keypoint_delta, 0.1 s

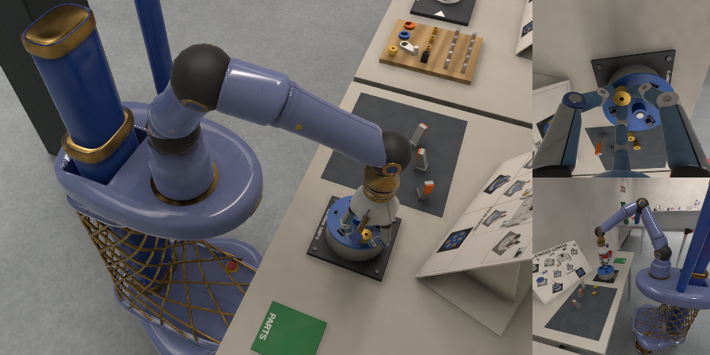R 192 868 536, 0 100 0, -49 0 87, 22, tips 0 -18 147, 18 10 147, -16 10 147. Base. Camera 1817, -1 78 62, 100 2 0

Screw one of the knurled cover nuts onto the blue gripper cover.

R499500501481500510520500486t500512494i484492491m515490491 B500500500
